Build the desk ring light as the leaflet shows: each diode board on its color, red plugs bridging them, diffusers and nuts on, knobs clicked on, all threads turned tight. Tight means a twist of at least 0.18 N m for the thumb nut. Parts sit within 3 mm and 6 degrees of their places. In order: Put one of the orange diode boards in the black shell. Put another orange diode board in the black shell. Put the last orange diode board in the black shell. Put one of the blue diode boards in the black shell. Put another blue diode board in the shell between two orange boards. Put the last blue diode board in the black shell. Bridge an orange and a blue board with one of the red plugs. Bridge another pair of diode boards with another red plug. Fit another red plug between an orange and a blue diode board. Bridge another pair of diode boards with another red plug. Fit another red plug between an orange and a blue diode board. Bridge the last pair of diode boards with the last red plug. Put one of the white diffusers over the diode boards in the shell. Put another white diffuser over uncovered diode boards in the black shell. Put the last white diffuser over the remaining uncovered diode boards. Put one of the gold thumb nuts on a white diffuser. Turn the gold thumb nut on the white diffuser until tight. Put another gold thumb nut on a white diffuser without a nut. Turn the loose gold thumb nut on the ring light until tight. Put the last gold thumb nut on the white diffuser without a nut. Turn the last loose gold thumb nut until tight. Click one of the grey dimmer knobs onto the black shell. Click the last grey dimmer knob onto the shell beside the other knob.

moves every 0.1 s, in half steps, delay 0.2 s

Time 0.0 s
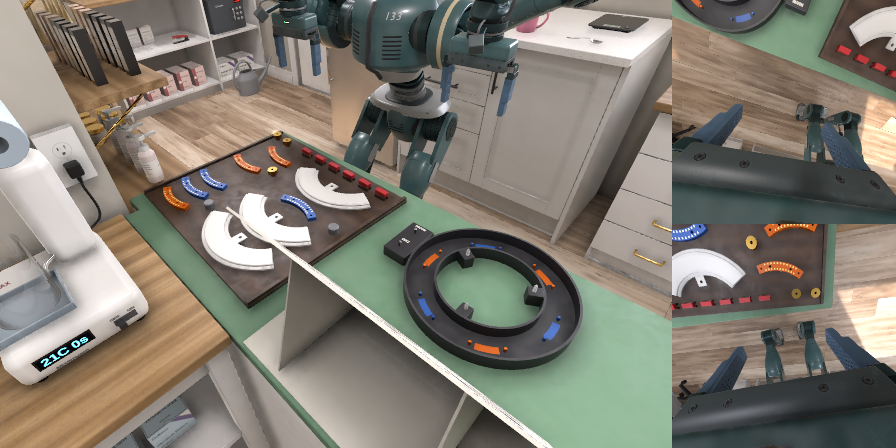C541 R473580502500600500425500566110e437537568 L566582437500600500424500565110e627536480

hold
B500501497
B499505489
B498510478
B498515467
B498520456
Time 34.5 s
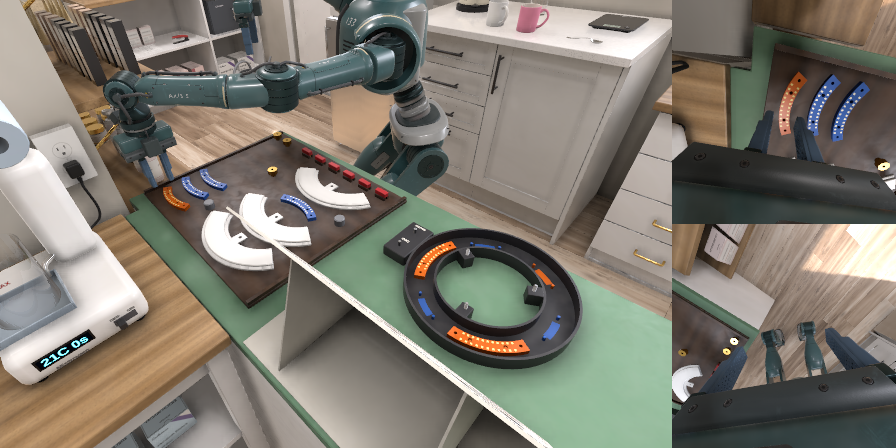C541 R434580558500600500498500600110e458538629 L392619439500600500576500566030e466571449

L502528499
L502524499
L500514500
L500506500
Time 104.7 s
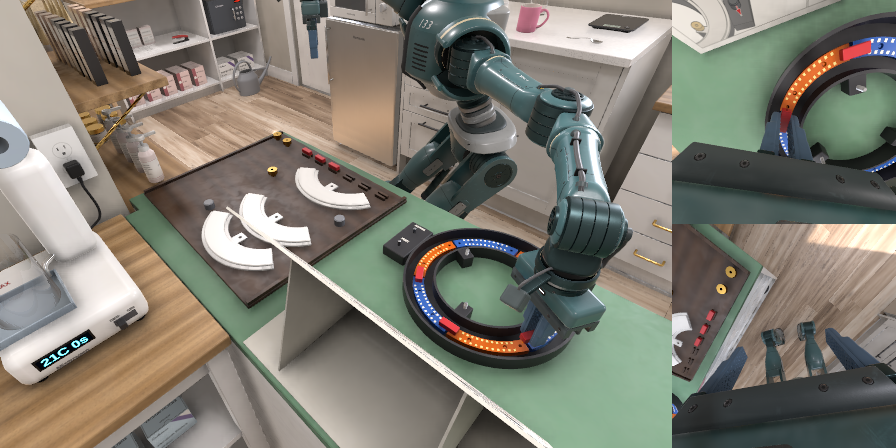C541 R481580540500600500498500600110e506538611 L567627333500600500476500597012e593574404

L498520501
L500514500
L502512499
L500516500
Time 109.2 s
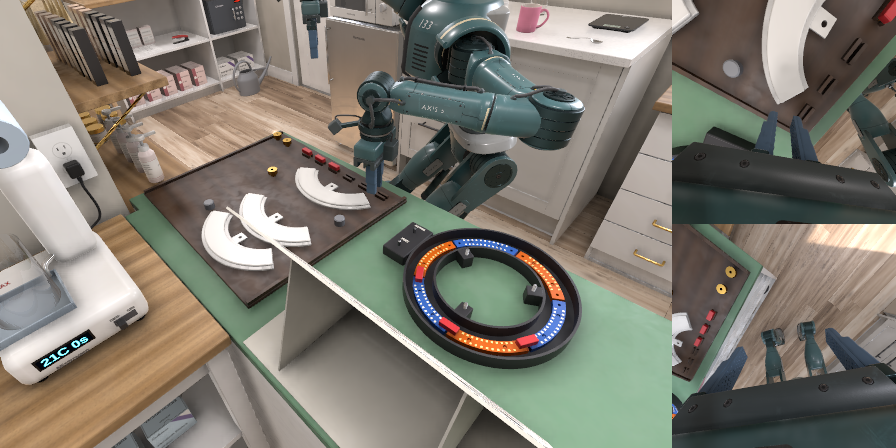C541 R482580540500600500498500600110e506538611 L512622430500600499553501585020e578574402

L440500604501526502500e380498517
Re500496500 L443502597501522502500e390494524
L451504584501520502500
L466508560500514500500
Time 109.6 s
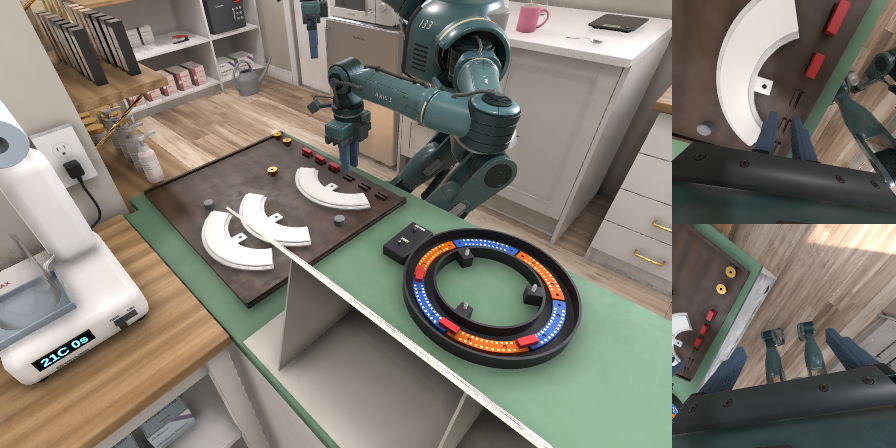C541 R481580540500600500498500600110e506537611 L499621453500600499568501573020e553574405

L481508535502508499500
L491506516
L496502505501502502500
hold
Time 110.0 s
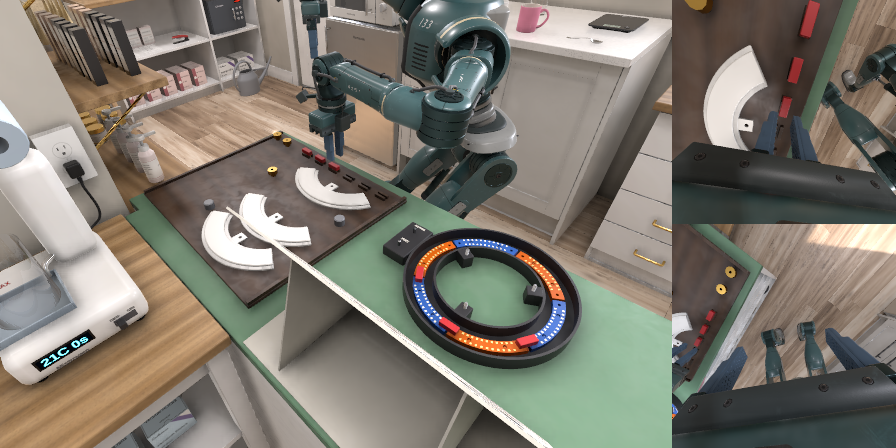C541 R482580541500600500498500600110e506537611 L492623464500600500574500567020e542574409

hold
hold
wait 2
L500508500
L500516500
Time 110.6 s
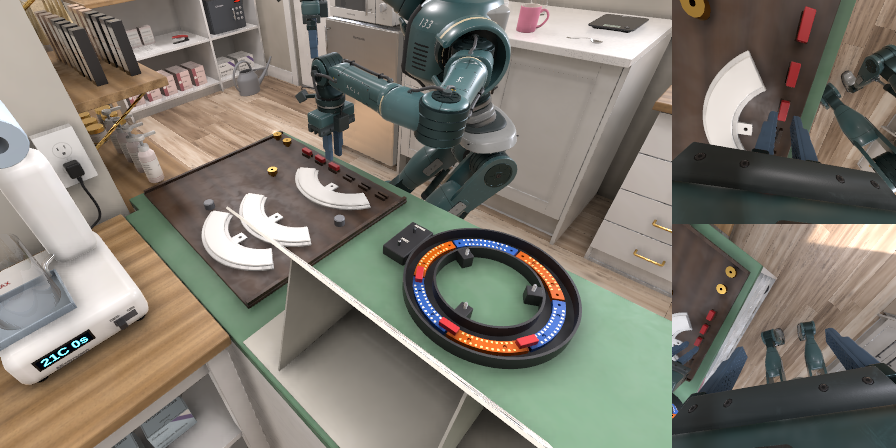C541 R482580541500600500498500600110e506537611 L492623464500600500575500567020e542574409

L499524498502502499500
L499528498
L500526500
L500520500
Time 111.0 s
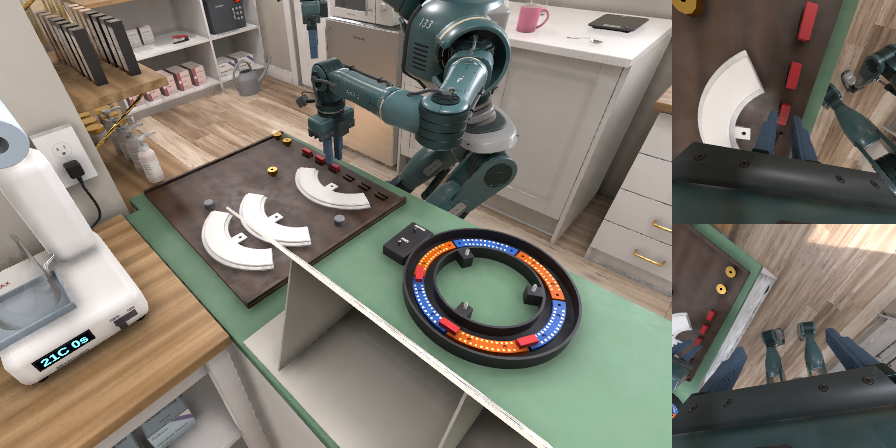C541 R482580541500600500498500600110e506537611 L492628464500600500575500566020e543576408

L500512500
L500506500
L500504500
hold
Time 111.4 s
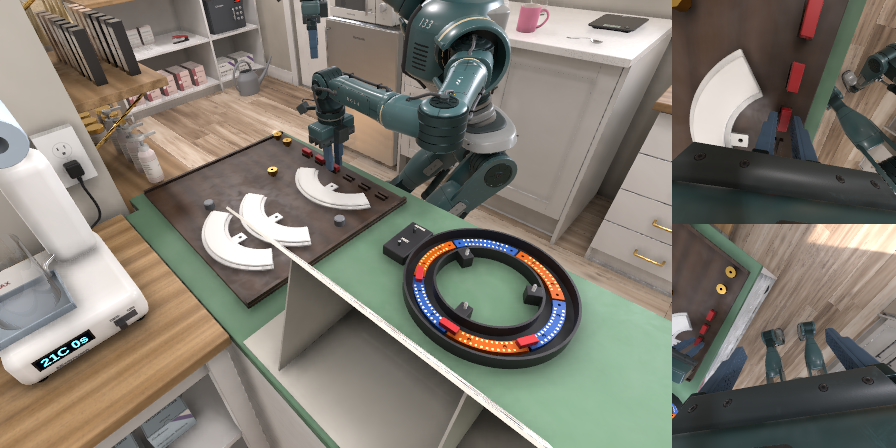C541 R482580541500600500498500600110e506537611 L492631464500600500575500566020e543577408

hold
L500500500500500500480
hold
hold
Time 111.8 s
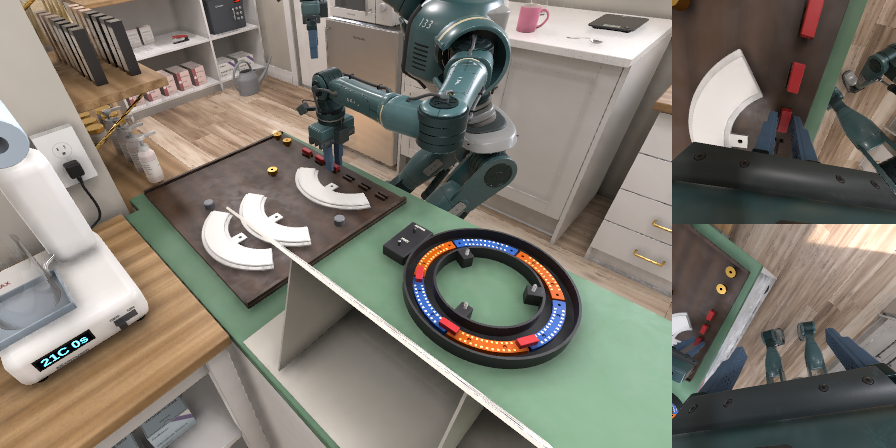C541 R482580541500600500498500600110e506537611 L492631464500600500575500566015e543577408

hold
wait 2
L500484500
L503468498
L513448484500494500500
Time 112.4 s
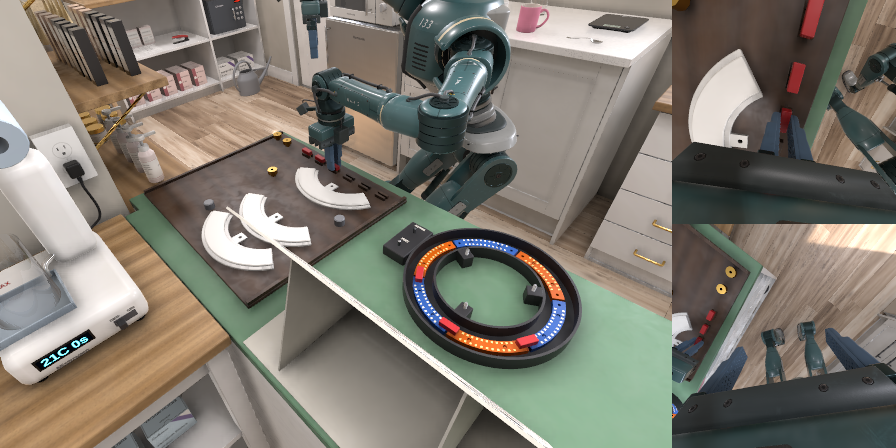C541 R481580540500600500498500600110e506537611 L492630464500600500575500566012e543576408

L528440466499486498500
L549454440499474498500
L568478419499464498500
L580492404500458500500
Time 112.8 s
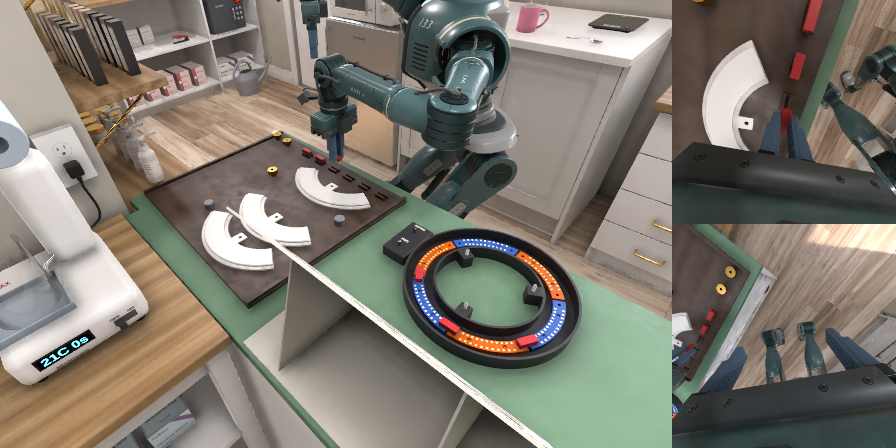C541 R482580541500600500498500600110e506537611 L496620459500600500570500571012e551574405

L583498402500458500500
L581500403499460498500e635504499
L580500401499458498500e629508511
L580500401499458498500e622510523
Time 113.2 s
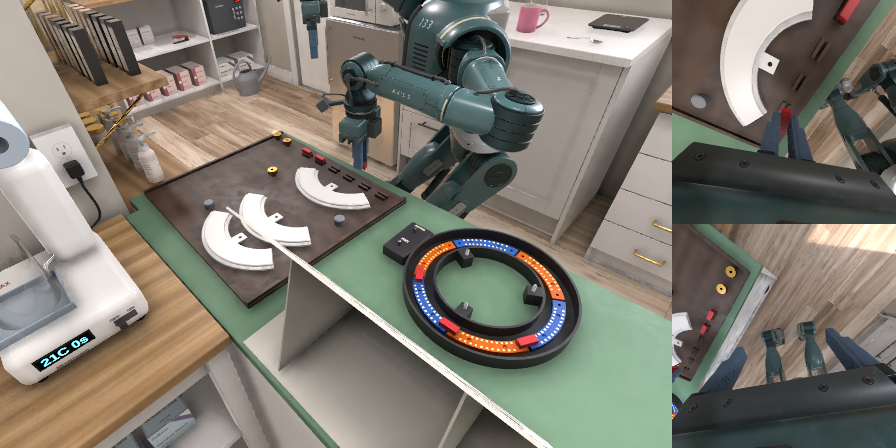C541 R482580541500600500498500600110e506538611 L515618437500600500543500590012e581574402

L580500401499458498500e616510534
L580500401497458499500e604508538
L580500404497460499500e589506541
L580502404499460498500e573506539
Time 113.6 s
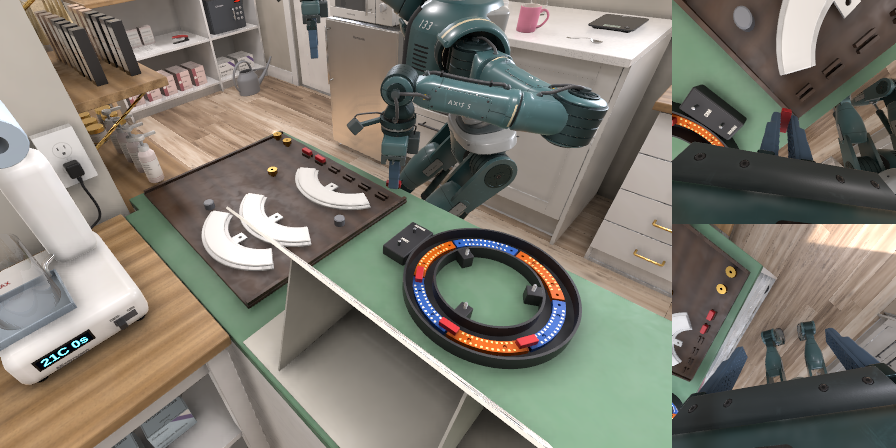C541 R482580540500600500498500600110e506537611 L530618418500600500517500599012e606576408

L578506405500460500500e563504539
L569520414500464500500e546502532
L555532431497470499500e534502525
L534538457499482498500
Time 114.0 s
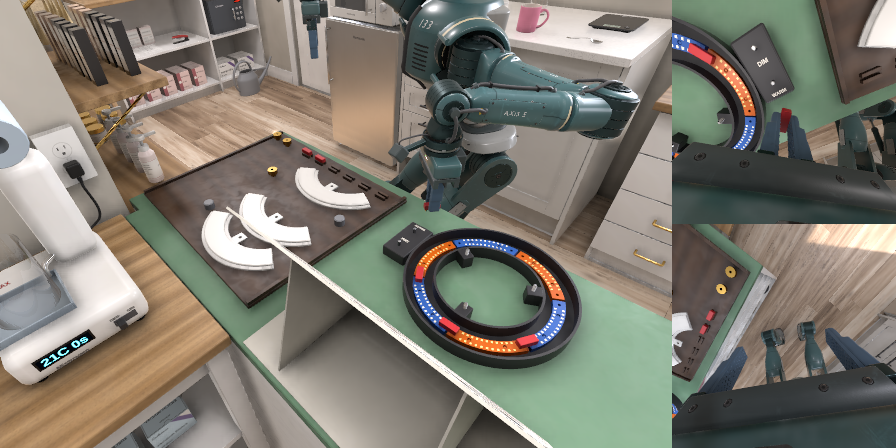C541 R482580540500600500498500600110e506537611 L547619398500600501487499599012e620577416

L513532484
L504520495499498498500
hold
L498500501
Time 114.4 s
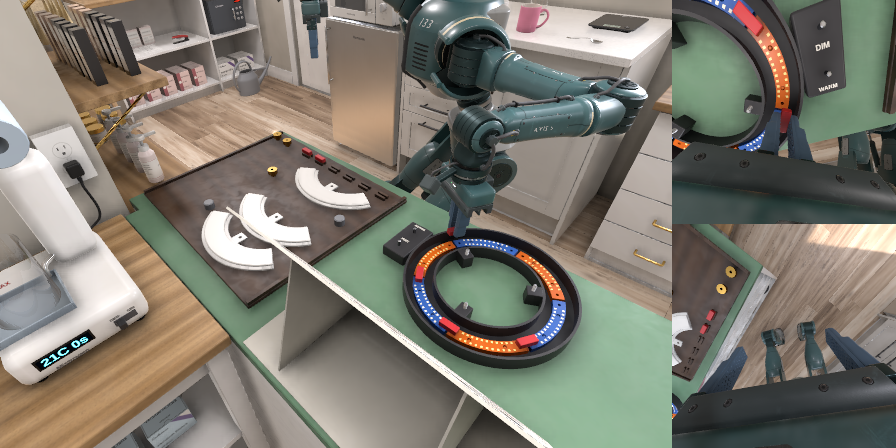C541 R482580540500600500498500600110e506537611 L553627390501600501477500597012e623577418

hold
hold
L500500500
hold
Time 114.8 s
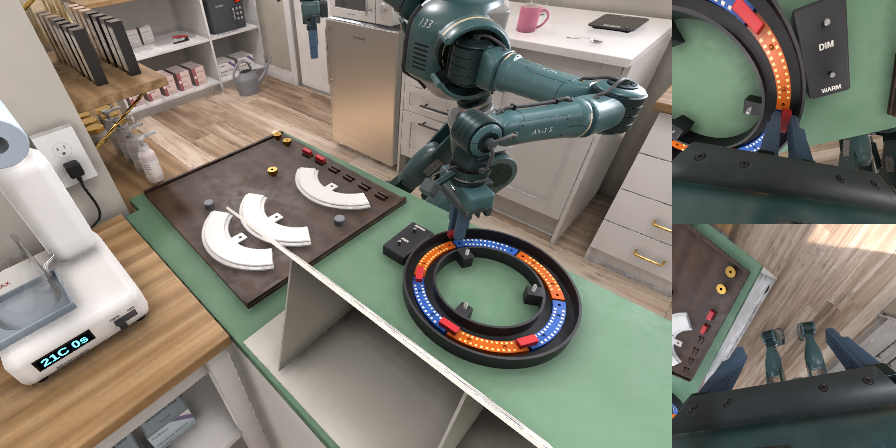C541 R482580541500600500498500600110e506537611 L553627390501600500476500597012e622577418

hold
L501504497499500503500
L500508493
L500514493
L499518496
L501516497
L500512500
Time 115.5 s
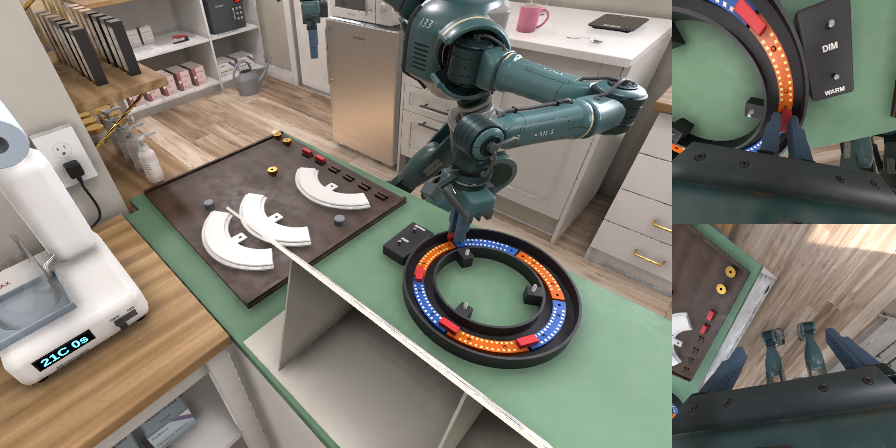C541 R482580540500600500498500600110e506537611 L553629389500600500476500597012e623577418

L500512500
L500510500
L500506500
hold
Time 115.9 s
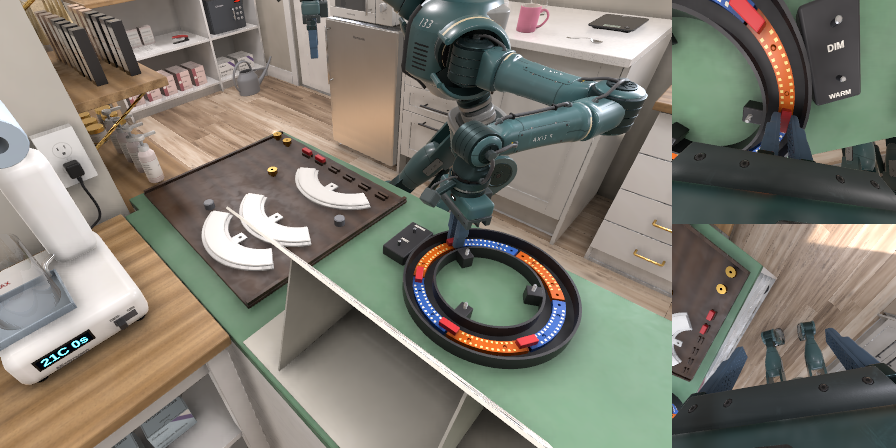C541 R482580541500600500498500600110e506537611 L553632389500600500476500597012e623577418

hold
L500500500
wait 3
L500500500500500500510
L500500500500500500508
hold
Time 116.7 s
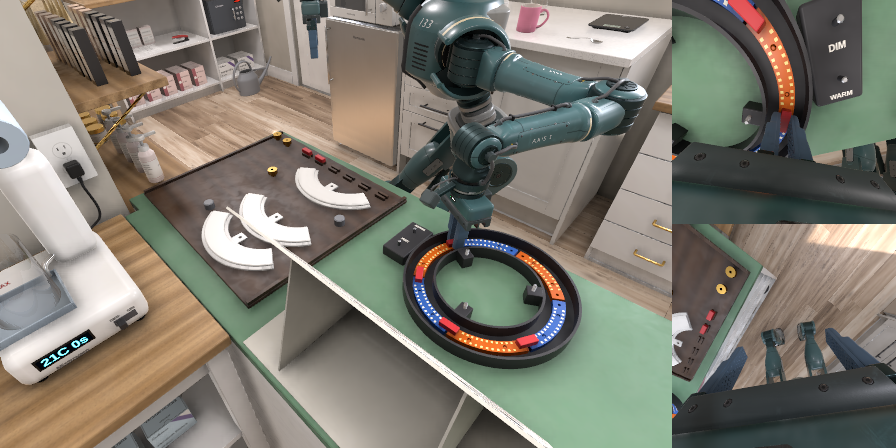C541 R482580541500600500498500600110e506537611 L553632389500600500476500597013e623577418

hold
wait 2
L500488500
L499474503500502500500
L489456515500506500500
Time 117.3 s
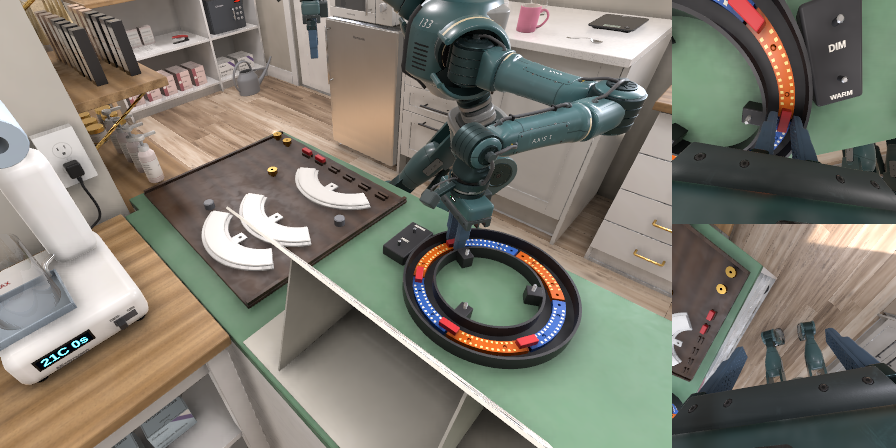C541 R482580540500600500498500600110e506537611 L553631389500600500476500597020e623577418

L474446533500512500500
L449458560500522500500
L431482584500530500500e458502471
L424496594502534499500e445502462
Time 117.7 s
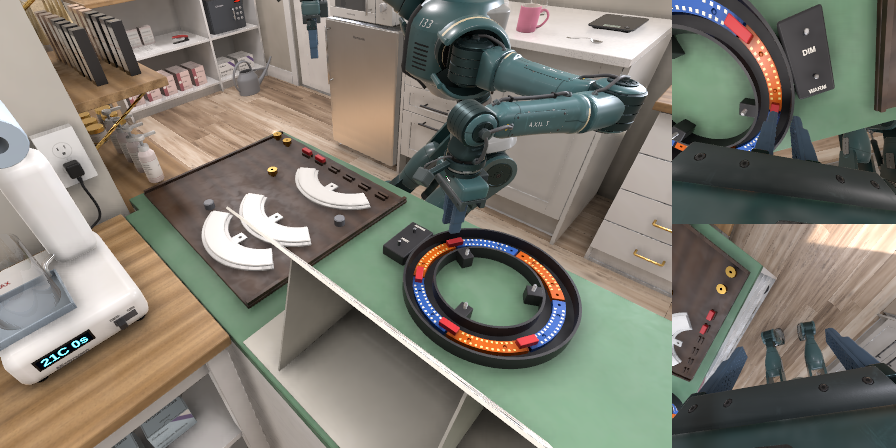C541 R482580541500600500498500600110e506537611 L547622396500600500485500599020e620575416

L421500598503536501500e427500461
L421502598503536501500e418498459
L420500596501534502500
L421502598500534500500
